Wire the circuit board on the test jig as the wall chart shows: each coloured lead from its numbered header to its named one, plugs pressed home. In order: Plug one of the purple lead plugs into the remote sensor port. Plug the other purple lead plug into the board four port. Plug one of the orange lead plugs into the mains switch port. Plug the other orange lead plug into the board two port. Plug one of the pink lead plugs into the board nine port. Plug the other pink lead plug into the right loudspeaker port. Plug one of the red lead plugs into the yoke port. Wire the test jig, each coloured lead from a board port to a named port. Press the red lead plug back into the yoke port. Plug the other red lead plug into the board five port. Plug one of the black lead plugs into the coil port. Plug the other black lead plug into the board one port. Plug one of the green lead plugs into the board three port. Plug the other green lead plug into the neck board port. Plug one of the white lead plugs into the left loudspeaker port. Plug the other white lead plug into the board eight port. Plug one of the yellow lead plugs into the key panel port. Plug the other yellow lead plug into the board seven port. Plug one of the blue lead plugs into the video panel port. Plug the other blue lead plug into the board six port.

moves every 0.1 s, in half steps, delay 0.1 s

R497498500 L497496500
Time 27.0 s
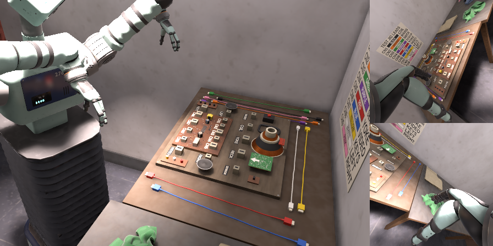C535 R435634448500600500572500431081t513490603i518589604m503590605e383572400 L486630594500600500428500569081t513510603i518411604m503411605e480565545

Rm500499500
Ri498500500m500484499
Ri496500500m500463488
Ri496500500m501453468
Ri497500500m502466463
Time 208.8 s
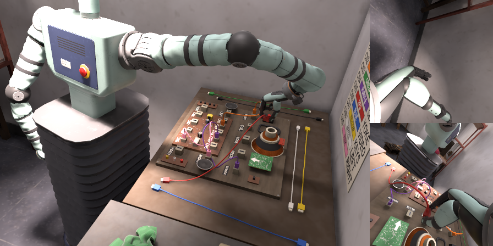C535 R576648480495599491415500553009t512525605i513554606m506538553e543577446 L368727561553465577535426443081t513510603i518411604m503410605e341656517

R472558580486478508500
R478578563489482506500t501511497i502489497m500500501
R484592546493486504500t501512497i502488497
R488594531494490503500t502513496i502486496m500500499
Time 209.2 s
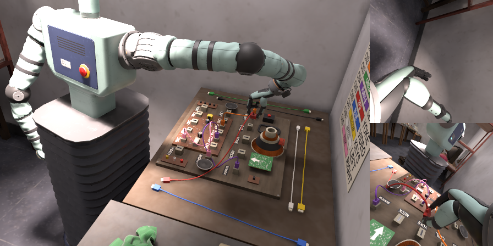C535 R571663496491598480408500539009t512525605i513554606m506538554e550591458 L368727561553465577535426443081t513510603i518411604m503410605e341656517

R491590520496492501500t502515496i502485495
R494572511497496500500i502483494
R497552506t502516495i503482494
R499530501
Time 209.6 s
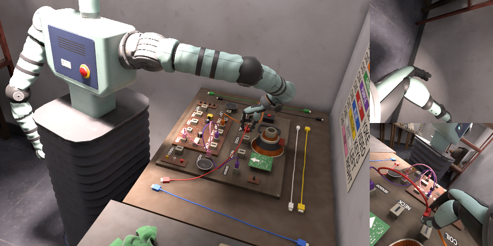C535 R570681500490597476406499534009t512524605i513553606m506538553e551602466 L368727561553465577535426443081t513510603i518411604m503410605e341656517

R497512500
Rt502514496i502485495
R499498501t502510498i501489497
Rt501509498i500490497m500500501
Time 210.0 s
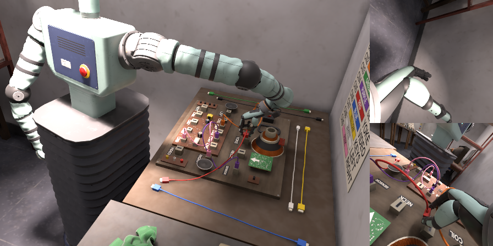C535 R570685500491597476406499535008t512524605i514554606m506538553e551603466 L368727561553465577535426443081t513510603i518411604m503410605e341656517

hold
R500498500499500499500
R501508501493502493500m500500501
R500518503490506487500
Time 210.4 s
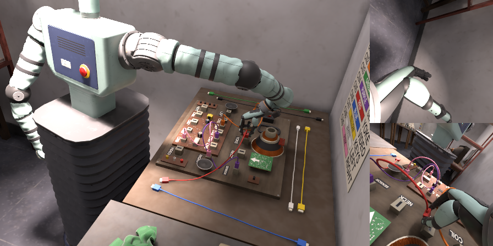C535 R570685500492597475406501535009t512524605i513554606m506538553e551604467 L368727561553465577535426443081t513510603i518411604m503410605e341656517

R500520503493504490500
R500514503
R501506507506500497500
R503498511511500494500
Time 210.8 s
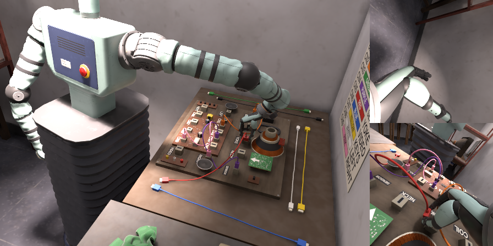C535 R570690500496596472407507537009t512524605i513554606m506538554e551606467 L368727561553465577535426443081t513510603i518411604m503410605e341656517

R501492510514500495500
R501492510514498495500
R501494510511498494500
R501496510510500496500
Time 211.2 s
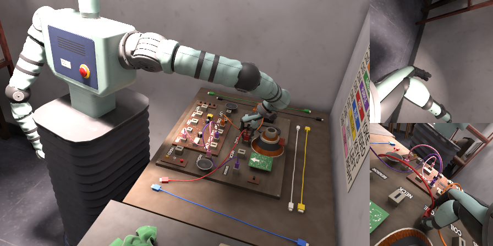C535 R571689503501598482407507537009t512524605i513553606m506538554e551604464 L368727561553465577535426443081t513510603i518411604m503410605e341656517

R501496507510500496500
R500496506
R500494503504500499500
R500492503503500500500t501511497i502489497
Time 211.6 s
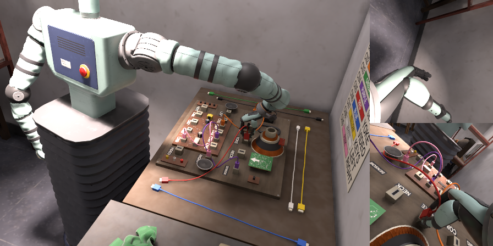C535 R572689504503599487407508537009t512524605i513553606m506538554e550603463 L368727561553465577535426443081t513510603i518411604m503410605e341656517

R499482501t501510498i502490498
R499474504
R501484510i501490497
R503496514i501489497
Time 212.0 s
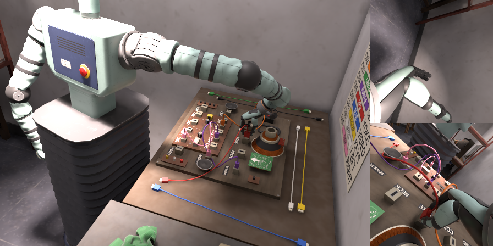C535 R572685504503599488407507537009t512524605i513554607m506538554e550602462 L368727561553465577535426443081t513510603i518411604m503410605e341656517

R503502511t501511497
R501502507
R499500504
R499498501
